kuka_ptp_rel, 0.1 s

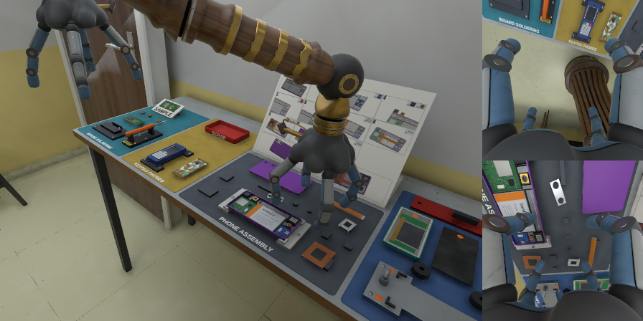R joints -53 59 123 102 -50 -70 8, 522 -289 49, 0 1 -100, 29 -96 -1, 136, tips 0 -81 179, 73 0 179, 0 75 179, -73 0 179. L joints 72 38 -90 123 43 -116 168, 523 267 269, 0 0 -100, 61 -79 0, 195, tips 0 110 179, 110 0 179, 0 -110 179, -110 0 179. Torso joints 577. Camera -20 -267 469, 82 23 -53, 29 -96 3

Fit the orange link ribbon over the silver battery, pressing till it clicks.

R: PTP_REL {A1 2.49, A2 0.82, A3 -0.09, A4 -0.91, A5 -0.97, A6 0.90, A7 4.96}
R: GRIP(117.8)
R: SET_thumb({thumb_x 0.0, thumb_y 3.7, thumb_z 0.0})
R: SET_index({index_x -4.4, index_y 0.0, index_z 0.0})
R: SET_middle({middle_x 0.0, middle_y -4.4, middle_z 0.0})
R: SET_ring({ring_x 3.3, ring_y 0.0, ring_z 0.0})
L: PTP_REL {A1 0.05, A2 -0.01, A3 -0.04, A4 0.02, A5 -0.01, A6 0.01, A7 -0.01}
